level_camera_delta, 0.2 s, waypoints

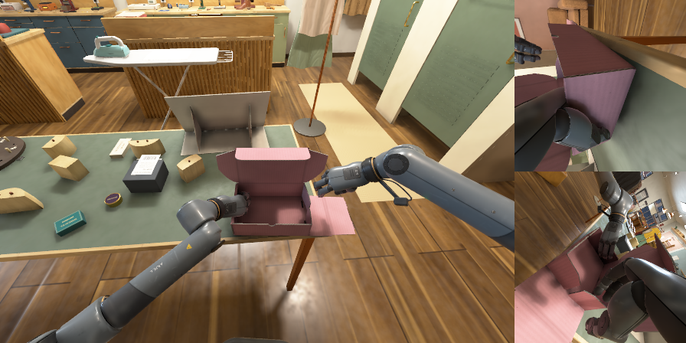R 226 498 397, -6 93 37, -100 -5 -3, 36, tips 17 20 123, 26 72 125, 6 73 125, -13 40 66. L -82 592 425, -14 62 77, -99 -11 -9, 4, tips 21 -46 123, 25 -67 123, 6 -67 123, -14 -66 120. Base. Head 3 46. Camera 626, 0 72 70, 100 0 0

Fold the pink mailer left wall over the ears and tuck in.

R524502494483499503501t500500500i500500500m500500500r500500500 L498508501505501500496t501475487i499510498m500503499r500501500 B500500500
